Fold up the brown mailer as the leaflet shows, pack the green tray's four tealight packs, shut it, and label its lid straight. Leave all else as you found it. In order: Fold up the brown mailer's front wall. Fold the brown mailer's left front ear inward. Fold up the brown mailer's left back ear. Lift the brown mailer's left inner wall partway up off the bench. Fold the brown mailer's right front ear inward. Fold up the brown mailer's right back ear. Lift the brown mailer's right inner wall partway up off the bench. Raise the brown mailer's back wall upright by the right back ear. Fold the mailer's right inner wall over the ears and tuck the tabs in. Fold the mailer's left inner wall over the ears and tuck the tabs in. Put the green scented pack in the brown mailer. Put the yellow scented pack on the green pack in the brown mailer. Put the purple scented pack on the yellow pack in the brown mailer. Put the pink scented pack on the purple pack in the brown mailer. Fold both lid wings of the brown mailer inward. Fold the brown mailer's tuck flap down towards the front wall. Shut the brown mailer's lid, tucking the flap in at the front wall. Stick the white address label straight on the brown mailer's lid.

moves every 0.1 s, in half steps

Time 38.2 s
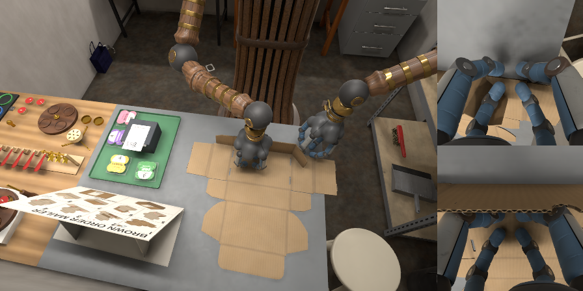C560 R523715351500600500558500418030t500475678i525500678m500525678r475500678e460660433 L579714360477596487580527554030t500525679i525500679m501476678r475500679e679586384

R498524503500502500500r499499501 L430498497500500500500m499498501
Ri501499501 L430498511500504500500e446520469
Rt500499501m499501501 L430498513498508499500m501497501e444512468
L435498514498516499500e444502468
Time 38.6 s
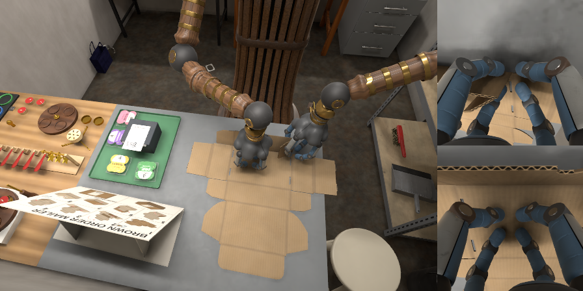C560 R523715351500600500557500418030t500475678i525500678m500525678r475500678e460660433 L566714360476596487581527552030t500525679i525500679m497476678r475500679e668590377

L446494511500520500500m503497501
Rm499501502r499499502 L475468504500504500500m503498501
Rt500499502 L500440500500486500500m503499501
Ri500499502 L514416496500482500500e524450507
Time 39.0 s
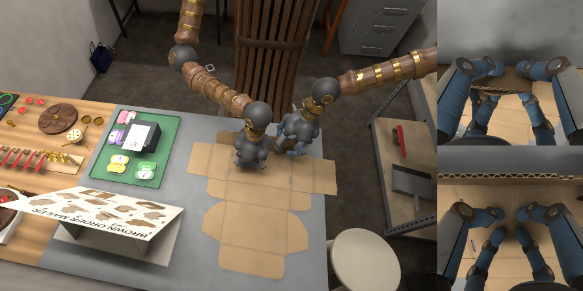C560 R523715351500600500557500418030t500475679i525500679m501525679r476500679e460660432 L558707361476596488583527549035t500527680i526500679m500473680r475500679e664587375

Rr498499502 L513410493500488500500t500498499m502501500e520436505
R498526503t500498501m498502501r498498501 L507442495m501502499e514454503
L501480498t500498499m500502499
Ri501499501r497498501 Lm499502499
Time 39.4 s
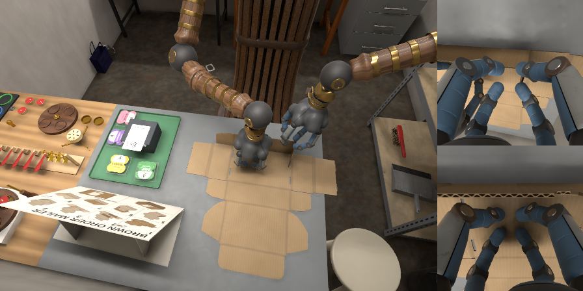C560 R523715351500600500557500418030t500475679i525500679m500525679r476500679e460660433 L560695360477596486580527554033t500526679i526500679m502474679r475500679e667578376

L498500499m498501499
hold
Rt500498501 Lm499500500
Rm498503501 L500500500
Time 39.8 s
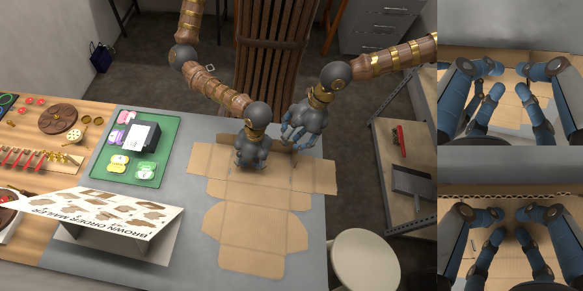C560 R523715351500600500557500418030t500475679i525500679m500525679r475500679e460660433 L560695360477596487580527554031t500525679i526500679m500475678r475500679e667578376

Rr497498501
L498500499
hold
hold
Rt500497501i502500501m498503502r497498502
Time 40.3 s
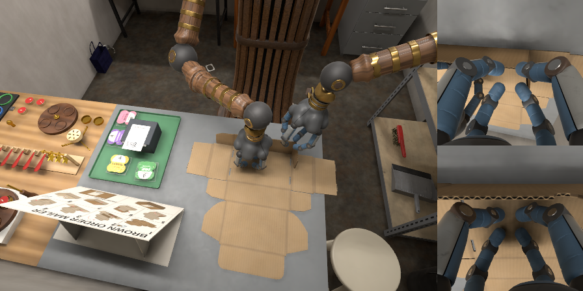C560 R523715351500600500558500418030t500475679i525500679m500525679r475500678e460660432 L560695360477596487580527554032t500525679i526500679m500474679r475500679e667578376

L509494480t500506500i505500500m500494500r494500500
Rr496498502 L526486441t500511500i509500500m500491500r490500500
Ri502500501 L539484414503496502500t500512500r491500500e517466507
L544486406507492504500t500506500
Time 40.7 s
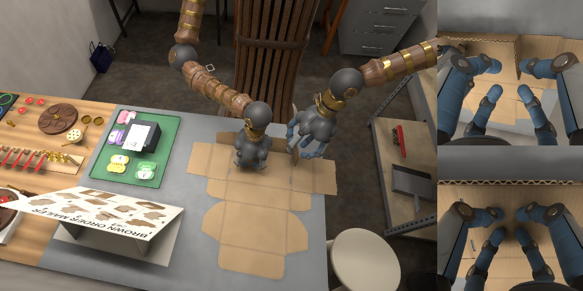C560 R523715351500600500557500418030t500475678i525500678m500524678r475500678e460660433 L565693349477596487579527555048t500535679i532500679m500468679r467500679e670573377

R496512502m497504502 L538492416511486509500t500501500
R494486499t500498502 L529498432516478512500t500498500
R482474478 L524504449520474514500
R465476448t500501500i499500500m500501500r500501500 L519504462519474515500e515536511
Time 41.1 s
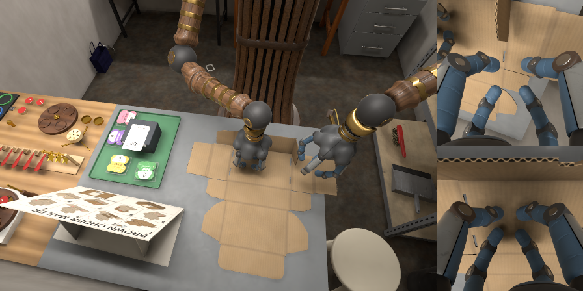C560 R521713349500600500557500418035t500473680i527500679m498528680r472498680e459659431 L572693333470595495568525569051t500535679i535500679m500466679r465500679e675577380

R454488428t500502499m502498499r502501499e491454451 L516506468519476515500
R449496423r503501499e494448450 L515508469520476514500
R453502425r502501499 L515510469520474514500
R457512434 L515512469520474514500
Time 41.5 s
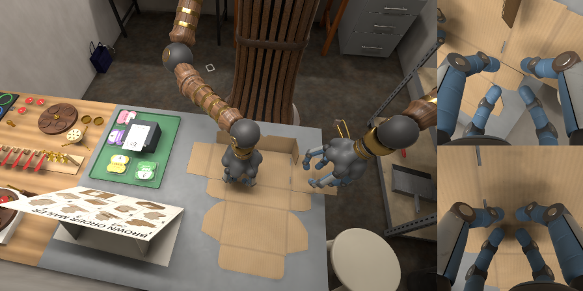C560 R511712332500600501557501418032t500474679i525500679m499526679r474499679e458650421 L576694326460591503550519584050t500535679i535500679m500466679r465500679e678585383

R469520453 L515510469520474514500
R486534480 L512508470519474515500
R496534500 L514510471519476515500
L513512468520476514500
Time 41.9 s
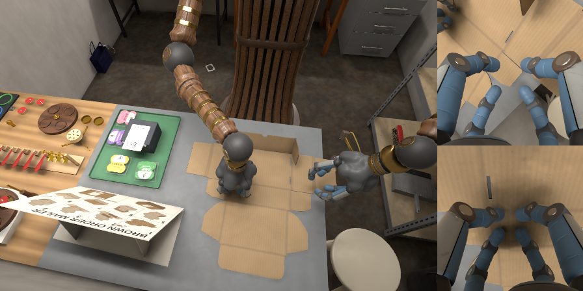C560 R508715325500600500557500418031t500475679i525500679m500525679r475500679e459647418 L579696319448585508531510594050t500535679i535500679m500466679r465500679e679596386

L498522460518476513500
R498528503 L475536451513482510500e447550479
L470534460509490505500
L483516481
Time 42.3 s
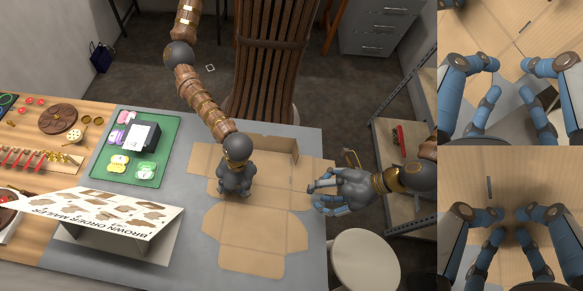C560 R508715325500600500557500418031t500475679i525500679m500525678r475500678e460646418 L576702310441580511518500598050t500535679i535500679m500465679r465500679e670606383

Rm500500501 L496502495
L497498501498498499500
Ri500501501 L497498501
Rr499501501
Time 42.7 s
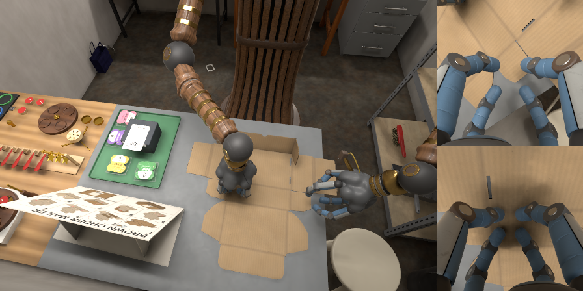C560 R508715325500600500557500418031t500475679i525499679m500525679r475500678e460647418 L576702309441580510517500599050t500535679i535500679m500465679r465500679e670606383

L496508500
L492526502
L489538503
Rm500501501 L490542501
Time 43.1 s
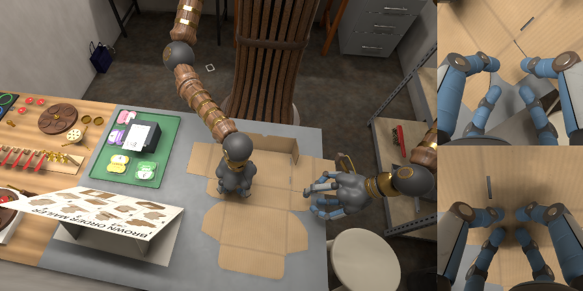C560 R508715325500600500557500418031t500475679i525499679m500525679r475500679e460647418 L574707309441580510517500598050t500535679i535500679m500465679r465500679e667610383

Ri500502500 L486532501
L482514504e485506494
Rt500500501 L479500504e489496491
L476500505e488500493
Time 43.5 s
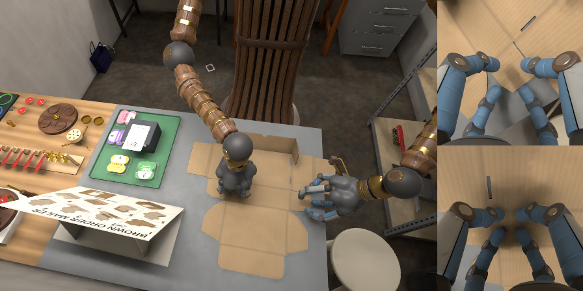C560 R508715325500600500557500418031t500475679i525500679m500525679r475500678e460647418 L571712310441580510517500599050t500535679i535500679m500465679r466500678e665612382

Rr498501502 L482500504r499500501e489502496
Ri501501501 L485502506e490506497
L491498504503500511500e498522508
L496492502506500526500r503499501e503548523
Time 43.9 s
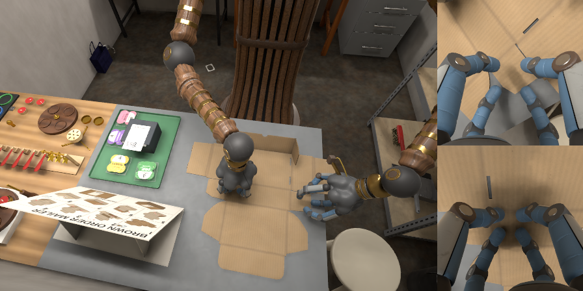C560 R508715325499600500557501418031t500475679i525501679m500525679r475500679e460647417 L570710310440579510517500599050t500535679i535500679m500465679r461500679e665612382

L496480502505500532500r505499500
L488466505503500527500r507499499
Ri501500501 L474452506504502518500r511499497
Rm499502502r497502502 L457446510r515499496
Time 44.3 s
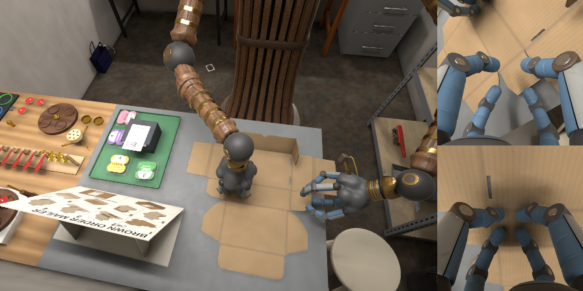C560 R507715325499600500557501418030t500475679i525501679m500525679r475499679e460647417 L570703309428568512517500599050t500535679i535500679m500465679r455500682e668617386

Rr497502501 L439450514r517500495e493484489
L423460518r514500496e483490486
Ri502500501 L419480516499500502500e474492481
L423498514499498497500r500501500
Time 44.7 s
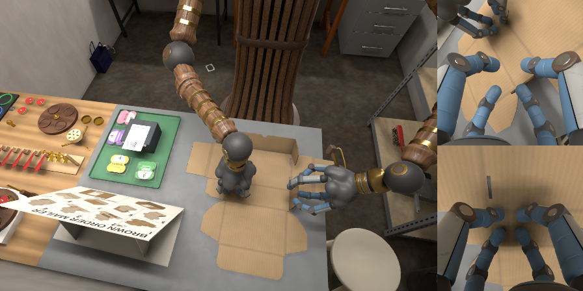C560 R507715325500600500557500418030t500475679i525501679m500525679r475500679e459647418 L556695312428568512518501598050t500535679i535500679m500465679r474500676e665612383

L426516513498500487500r497501501
Ri502499501 L430532513497500480500r495500502
Rr497502501 L438546513495500476500r492500503e434470458
L448556510494500474500r491500504
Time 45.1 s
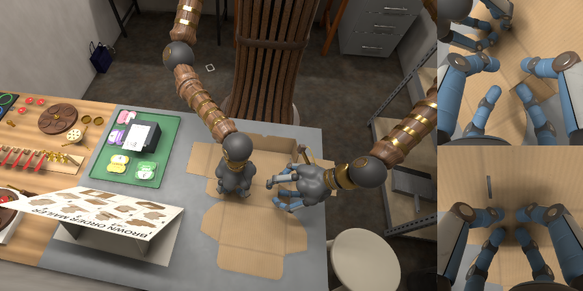C560 R507715325499600500557500418030t500475679i525501679m500525679r475500679e459647417 L543700315436576512517500598050t500535679i535500679m500465679r473500676e654608375

Rm500503501 L477528503496500486500r492500503
Rm500503502 L518476496501500510500r493500503
Rr497501502 L558448491504498525500
Ri503498501m500503502 L580454488505500532500r496500501e572548552
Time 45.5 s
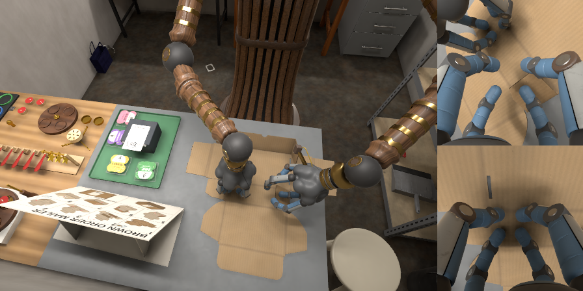C560 R507715325499600500557501418030t500475679i525501679m500525679r475501679e460647417 L544700314436576511517500599050t500535679i535500679m500465679r464500680e657608377

L586462486505500528500r500500499e558540544
L582462485503500515500r502500499
Rm500504502 L560468488
Rr497500501 L526484494
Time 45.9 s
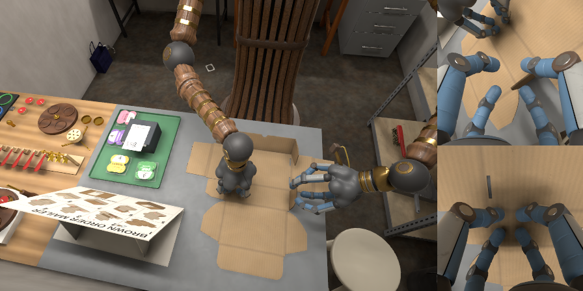C560 R507715325499600500557501418030t500475679i525500679m500525679r475501679e460647417 L560692311426567512517501599050t500535679i535500679m500465679r464500679e669612384

hold
L497500501
Rr497500502
R502526505 L502500501
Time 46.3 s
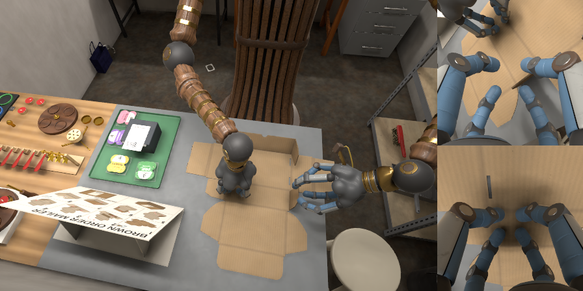C560 R507715325499600500557501418030t500475679i525500679m500525679r475501679e460646417 L561692311426567512517501599050t500535679i535500679m500465679r465500679e669612385

R502506508i503499502m500505503 L532508500499500497500
R507482513 L569518500499500493500e523494513
R522476538t500499500m500504502r498499501 L589520502499500490500e529490514
R538480567t500500499i499500499m500499499r501499499 L591518506499500490500e526492515
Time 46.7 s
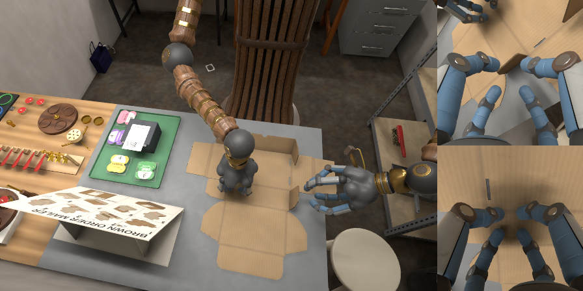C560 R509712328500600500557500418035t500475680i528499680m500529681r472501680e459648419 L574695311429570512517500599050t500535679i535500679m500465679r465500679e675611388

R546490586i498501499m500497498r502499499 L590516516499500490500e530494519
R546496586m500497498r502500499e502532538 L584518529497502489500e536490525
R543508577 L569518548497502489500e544488532
R538518567 L556516564498500487500e550482537
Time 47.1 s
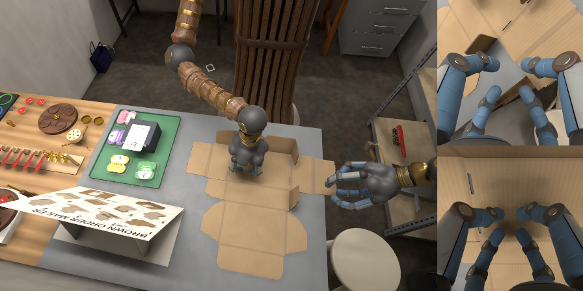C560 R519711345500600499557500418032t500475679i526500679m500526679r474500679e458657429 L592700317435575511518501598050t500535679i535500679m500465679r465500679e685608395

R523530545 L549514576500500488500e551478540
R508538518 L545510578500502488500
R500530504 L529506553
L509504521
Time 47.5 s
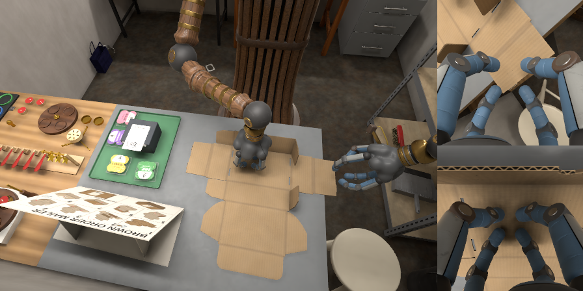C560 R523715351500600499557499418031t500475678i525500678m500526679r474500679e460660433 L603702332441580510518501598050t500535679i535500679m500465679r465500679e696603405

L496502500501500498500
Rt500500501
R500526504t500501500i498500499m500498499r502500499
Rt500504498i493500497m500493497r507500497 L499500502
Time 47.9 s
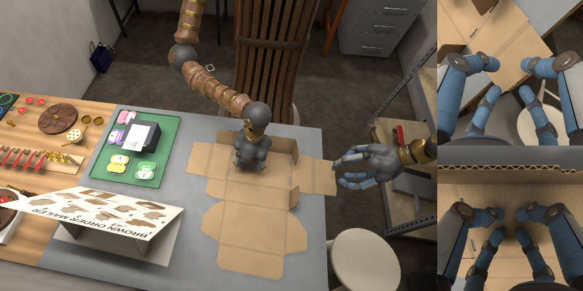C560 R523715351500600500557500418031t500475678i525500679m500526678r475500678e460660433 L602702332441580510518501598050t500535679i535500679m500465679r465500679e696603404

Rt500507497i488500495m500489495r512500495 L496512502
Rt500508497i488499495m500488495r512500495 L492530502
Rt500509497i488500494m500488494r512500494 L487540502
Rt500504499i494500497m500494497r506500497 L487540502500500500500e481524489
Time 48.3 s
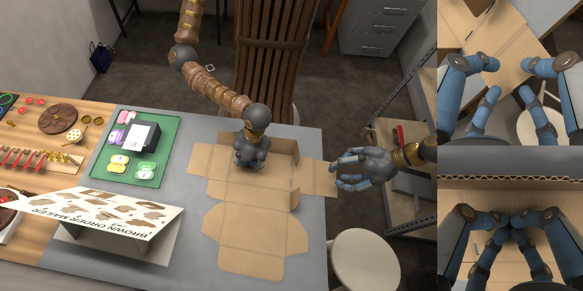C560 R522716351499600501557502418009t500485673i513500673m500513673r487500673e460660432 L601708332441580511518500598050t500535679i535500679m500465679r465500679e694608404

Rt500490506i513500506m500512506r487500506 L486526504
R502514501t500485508 L481508505
Rt500484509 L475498507
Rt500483508i513501506m500513506r487500506 L473498508r504500499
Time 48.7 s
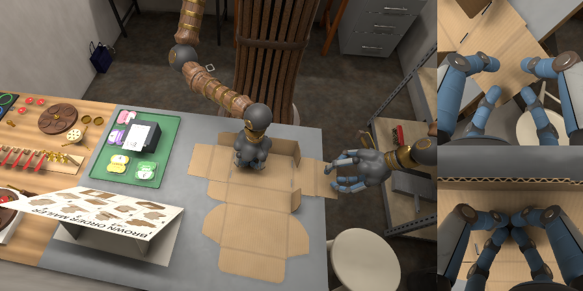C560 R523716350499600500557501418014t500483674i517499674m500517674r483499675e460660432 L598712332441580510518500598050t500535679i535500679m500465679r459500681e692609403

Rt500482508i513501506m500513506r487501506 L476498505r508500498
Rt500481509i514501507m500514507r486501507 L484498505501500503500r512500496
Rt500481509i514501507m500514507r486501507 L494492503504500514500r516500495
Rt500481509i515501507m500515507r486501507 L498482503506500526500r518500494
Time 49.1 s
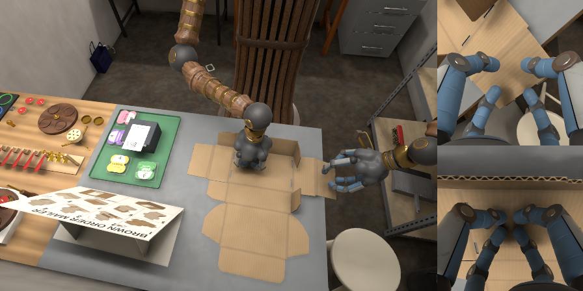C560 R523715350500600500557500418022t500479677i521500677m500521677r479500677e460660432 L597711333440579511518500598050t500535679i535500679m500465679r454500682e692610403

Rt500481508i515501506m500515506r486501506 L494472503504500530500r521500493e503548531
Rt500481508r486501506 L484464505504500525500r522501492e500532521
Rt500481507i514501505m501514505r486501505 L471458507504500518500r523501492e500516509
Rt500481507i513501505 L468462507r519501493
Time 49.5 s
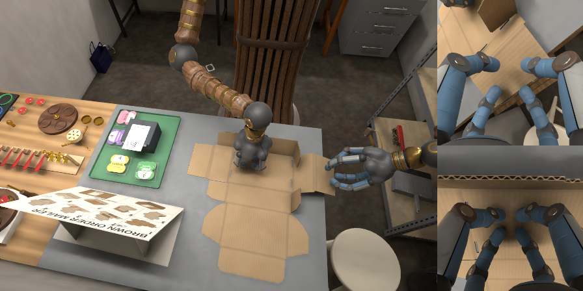C560 R523715350500600500557500418029t500476678i525500679m500525679r476500679e460660432 L595704333428568513518500598050t500535679i535500679m500465679r468500677e693616408

Rt500481506r487501505 L481478505
Rm500511505 Lr506500499
Lr500500501
R499500502500500500500r489500504 L499500502500500500500r497500503
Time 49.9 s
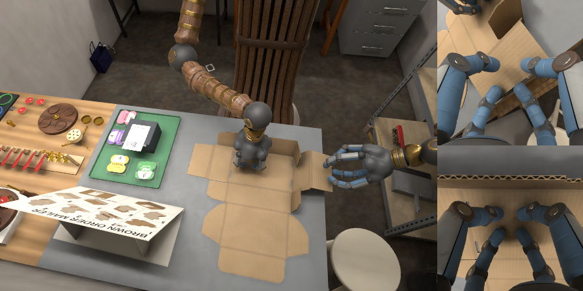C560 R523715350500600500557500418034t500473679i527501679m500527679r474500679e460660432 L593701333427567513518500598050t500535679i535500679m500465679r478500674e694615408

Rt500486505m500510504 L497498501r494500503
Rt500494502i503499502m500505502r496500501 Lr493500503
Rt500500501i496499499m500501500r504499499 Lr493500503
Rt500503500i494499499m500499500r506499498 Lr494500502
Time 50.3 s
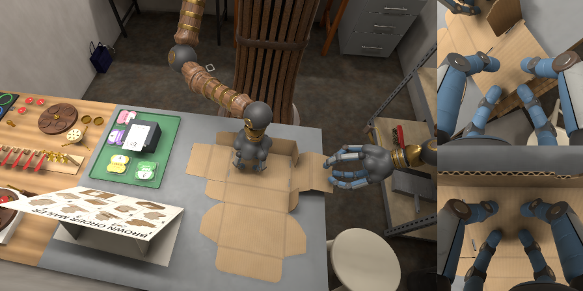C560 R523714350500600500557500418051t500462683i534501683m500533682r466501682e460660432 L593701333427567513518500598050t500535679i535500679m500465679r470500677e694615408

Rt500505499i493499497m500497499r508499497 Lr495500502
Rt500507498i494500497m500495498r506500497 Lr497500501
R501512503t500509497m500494497r504500498 L495498504r498500501
R502526505t500509497m500494497 L492492507501500503500
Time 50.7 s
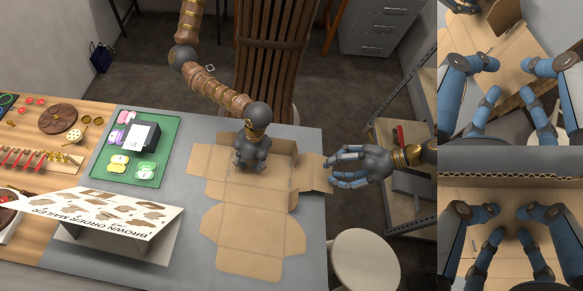C560 R522714350499600501557501418043t500467682i527500679m500530681r473500679e460659432 L593701333427567513518500598050t500535679i535500679m500465679r463500680e694615408

R502534505t500509497m500495498 L478482511r501501500
R502534504498500496500t500508498i499500500m500496499r501500500 L458472513r503502499
Rt500508498 L456466509499504502500
Rt500508498m500498500 L485466503495508502500r504503499e501482489
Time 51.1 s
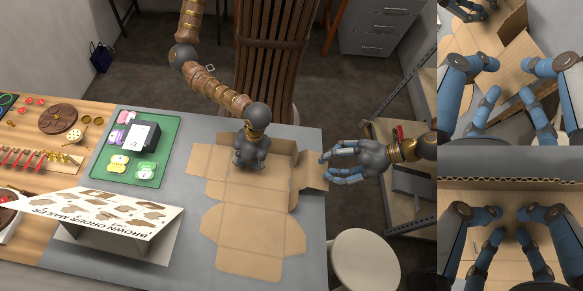C560 R522715351499600502557502418034t500471680i526501679m500525678r474500679e460659432 L588697335427567513518501598050t500535679i535500679m500465679r462498680e694613407

Rt500508498 L515476497488514500500r504503499
Rt500505498i499500500 L531498494481520501500r504503499
Rt500502499r500502501 L531516494476524502500
Rm501503501 L531524494474526501500
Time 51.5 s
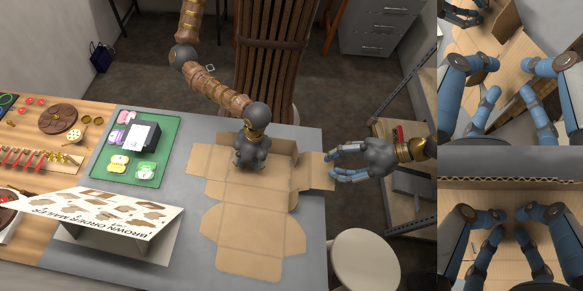C560 R522715351500600500557500418023t500479677i525498678m499522677r475498678e460660433 L593695334428568514532514594050t500535679i535500679m500465679r466503678e695613408

Rt500499501i499502502r499503502 L531526494475526500500r501499500
Rt500498501i500502502m500505502r499504502 L529526493475524500500r500498500e497514505
Rt500497502i501502503r499504503 L528530495472524500500r499498500e497514505
R502528504t500495502i502503503m500505503r498505503 L523536497472526500500
